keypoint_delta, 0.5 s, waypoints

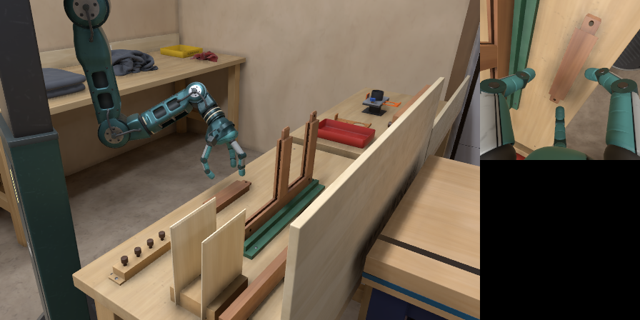R -18 541 1075, 21 97 -12, -71 24 66, 91, tips 0 -54 152, 47 27 153, -47 27 153. Base. Camera 1422, 1 43 90, 100 -3 0

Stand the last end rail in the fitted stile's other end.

R512529487457534542438481515t500500500i500500500m501500500 B500500500
